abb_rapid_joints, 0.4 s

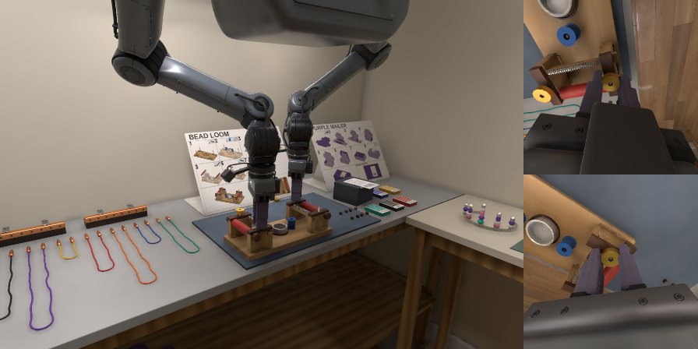R joints 60 50 -113 111 -50 -33 -80, 282 -245 104, 0 0 -100, 68 -73 0, 24. L joints 60 -4 -122 98 -65 -34 81, 182 -35 104, 0 0 -100, -92 38 0, 24. Torso joints 775. Base. Camera -459 417 457, 78 -56 -28, -57 -82 2
T_ROB_R: MoveAbsJ [60.0,49.9,-113.2,110.5,-50.5,-33.1,-80.2], vmax, fine, tool0;
T_ROB_R: g_MoveTo 24.1;
T_ROB_L: MoveAbsJ [59.7,-4.2,-121.7,97.8,-65.2,-33.7,80.5], vmax, fine, tool0;
T_ROB_L: g_MoveTo 24.1;
Set_torso [775.4];
Set_base [0.0,0.0,0.0];

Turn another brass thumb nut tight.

T_ROB_R: MoveAbsJ [53.6,51.5,-104.9,110.1,-53.6,-34.9,-32.2], vmax, fine, tool0;
T_ROB_R: g_MoveTo 19.7;
T_ROB_L: MoveAbsJ [63.1,-7.2,-125.9,98.1,-61.9,-30.7,33.9], vmax, fine, tool0;
T_ROB_L: g_MoveTo 19.7;
Set_base [-0.1,0.0,0.0];
